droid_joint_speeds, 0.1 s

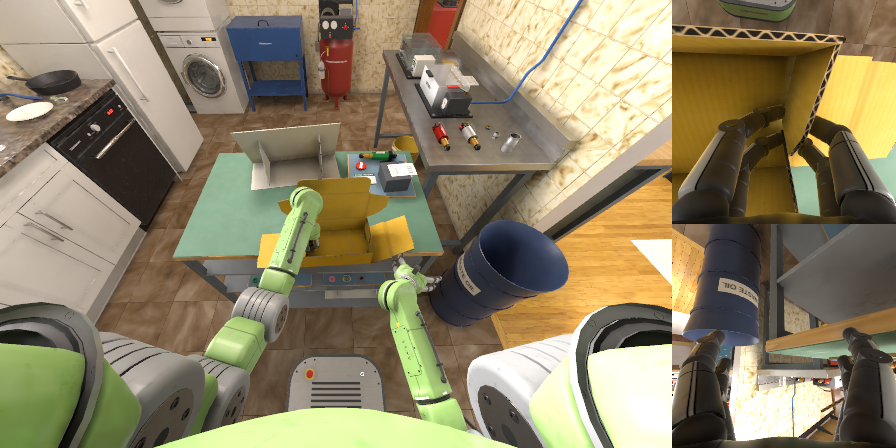R joints -12 -45 39 97 116 74 132, 429 -281 829, 59 -50 -63, 65 76 0, 126, tips 18 -74 147, 18 74 146, -18 74 147, -18 -74 147. L joints -14 1 47 53 40 -129 -27, 523 112 827, 0 11 -99, -6 99 11, 0, tips 18 8 147, 18 -5 145, -18 -6 145, -18 7 146. Torso joints 721. Base. Head 0 54. Camera 101 0 1558, 58 0 -81, 0 -100 0

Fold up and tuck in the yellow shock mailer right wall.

[0.14, -0.13, 0.15, 0.17, 0.33, -0.09, -0.46, 0.00, 0.000, 0.000, 0.000, 0.000, 0.000, 0.000, 0.000, 0.000, 0.000, 0.000, 0.000, 0.000, 0.00, 0.00, 0.00, 0.00, 0.00, 0.00, 0.00, 1.00, 0.000, 0.000, 0.000, 0.000, 0.000, 0.000, 0.000, 0.000, 0.000, 0.000, 0.000, 0.000, 0.001, 0.000, 0.000, 0.00, 0.00, 0.00]
